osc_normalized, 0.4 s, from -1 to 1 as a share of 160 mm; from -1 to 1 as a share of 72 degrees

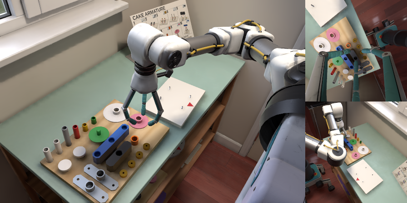R 413 -189 210, 0 0 -100, -54 84 0, 44, tips 0 -28 200, 25 14 200, -25 14 199. Base. Camera 86 277 830, 39 -62 -69, -81 -58 7

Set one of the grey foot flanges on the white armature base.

[0.072, 0.399, -0.178, -0.001, -0.004, 0.087, 0.50, 0.000, 0.000, 0.000, 0.000, 0.000, 0.000, 0.000, 0.000, 0.000, 0.000, 0.000, 0.000]
